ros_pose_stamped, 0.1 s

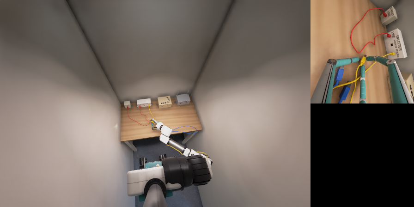R 511 -51 17, 62 37 -69, 74 -56 36, 25, tips 0 -18 199, 18 10 200, -14 11 200. Base. Camera 39 -17 1226, 50 -7 -86, -14 -99 0
pose: {position: {x: 0.5105, y: -0.0505, z: 0.0173}, orientation: {x: -0.793, y: -0.467, z: -0.391, w: 0.003}}
gripper: {position: 0.0246}
thumb: {thumb_x: 0.0000, thumb_y: -0.0181, thumb_z: 0.1992}
index: {index_x: 0.0177, index_y: 0.0103, index_z: 0.1997}
middle: {middle_x: -0.0141, middle_y: 0.0105, middle_z: 0.1996}
base: {forward: 0.0000, left: 0.0000, turn_left: 0.000}

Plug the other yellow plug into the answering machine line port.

pose: {position: {x: 0.5116, y: -0.0499, z: 0.0172}, orientation: {x: -0.785, y: -0.481, z: -0.391, w: 0.011}}
gripper: {position: 0.0242}
thumb: {thumb_x: 0.0000, thumb_y: -0.0201, thumb_z: 0.2002}
index: {index_x: 0.0161, index_y: 0.0094, index_z: 0.1998}
middle: {middle_x: -0.0138, middle_y: 0.0113, middle_z: 0.1997}
base: {forward: 0.0001, left: -0.0001, turn_left: 0.000}
